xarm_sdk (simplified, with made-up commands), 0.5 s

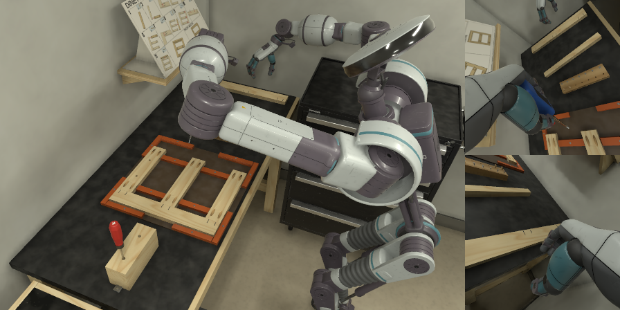R 669 -698 69, 0 1 -100, 79 61 0, 69, tips 21 13 153, 30 103 155, 5 103 155. L 725 -108 281, 15 30 -94, -31 92 25, 34, tips 28 -31 153, 29 -88 155, 6 -84 153. Base. Camera 151 1097 1154, 26 -70 -66, -93 -37 3
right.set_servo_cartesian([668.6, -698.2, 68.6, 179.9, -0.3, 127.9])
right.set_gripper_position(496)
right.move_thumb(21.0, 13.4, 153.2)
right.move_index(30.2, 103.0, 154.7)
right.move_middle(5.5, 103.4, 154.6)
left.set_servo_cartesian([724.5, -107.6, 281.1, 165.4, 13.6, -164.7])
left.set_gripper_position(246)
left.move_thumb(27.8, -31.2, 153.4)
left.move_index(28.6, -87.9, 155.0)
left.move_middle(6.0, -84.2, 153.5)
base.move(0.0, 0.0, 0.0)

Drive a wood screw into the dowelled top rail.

right.set_servo_cartesian([668.2, -698.2, 68.1, 179.9, -0.4, 127.9])
right.set_gripper_position(494)
right.move_thumb(21.0, 13.0, 153.2)
right.move_index(30.3, 103.1, 154.7)
right.move_middle(5.5, 103.2, 154.6)
left.set_servo_cartesian([771.1, -18.7, 230.6, 148.5, 30.8, -162.4])
left.set_gripper_position(135)
left.move_thumb(27.0, -66.3, 141.4)
left.move_index(29.4, -63.2, 147.8)
left.move_middle(6.6, -71.1, 148.4)
